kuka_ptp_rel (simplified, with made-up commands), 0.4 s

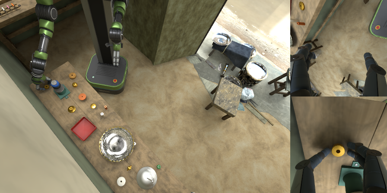R joints 2 18 50 -28 -33 -138, 596 -270 18, 0 0 -100, -90 43 0, 42, tips 0 -30 145, 12 29 146, -12 29 147. L joints 6 -26 120 0 -109 0, 329 246 158, 43 4 -90, -90 -9 -43, 126, tips 0 75 145, 12 -74 147, -12 -74 147. Torso joints 813. Base. Camera 1081 479 1226, -41 2 -91, -14 99 9

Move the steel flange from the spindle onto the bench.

R: PTP_REL {A1 -0.22, A2 -3.90, A3 13.78, A4 5.55, A5 -8.89, A6 -7.07}
R: GRIP(42.2)
